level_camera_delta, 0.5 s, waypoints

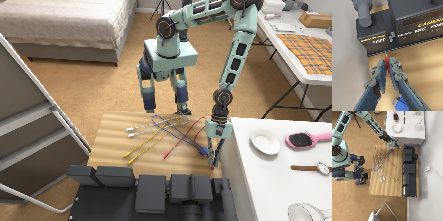R 239 663 242, -2 77 -64, -100 0 3, 9. Camera 735, 4 79 61, 100 -6 0

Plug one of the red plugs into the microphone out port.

R499503492499500501491
